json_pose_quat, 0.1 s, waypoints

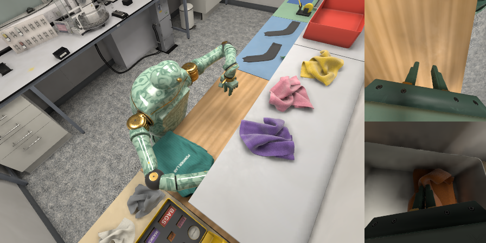R 751 -230 78, 69 -4 -73, 22 -94 26, 4. L 362 312 150, 0 2 -100, -94 34 1, 32. Base. Camera 705 -458 1054, -42 38 -82, 79 60 -12
{"right": {"position": [0.751, -0.230, 0.078], "rotation": [0.084, 0.916, 0.154, 0.361], "gripper": 0.004}, "left": {"position": [0.362, 0.312, 0.150], "rotation": [0.004, -0.575, 0.818, 0.007], "gripper": 0.032}, "base": [0.000, 0.000, 0.000]}

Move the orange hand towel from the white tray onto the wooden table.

{"right": {"position": [0.750, -0.218, 0.086], "rotation": [0.110, 0.894, 0.221, 0.373], "gripper": 0.000}, "left": {"rotation": [0.002, -0.571, 0.821, 0.007]}, "base": [-0.001, 0.001, 0.000]}
